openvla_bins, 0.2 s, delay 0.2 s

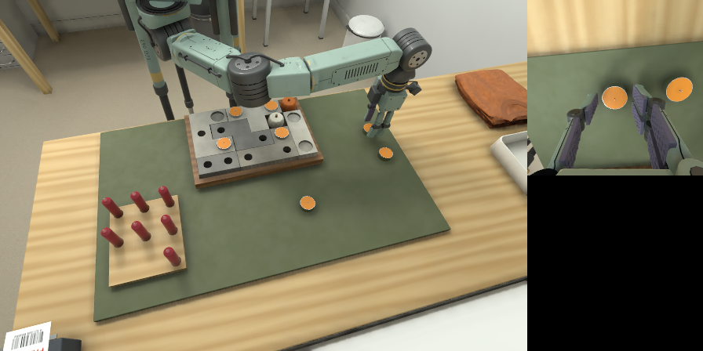R 320 -152 872, -3 53 85, 16 84 -52, 50. Base. Camera 701, 3 -53 -85

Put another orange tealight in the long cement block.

128 128 130 128 128 128 73 128 128 128
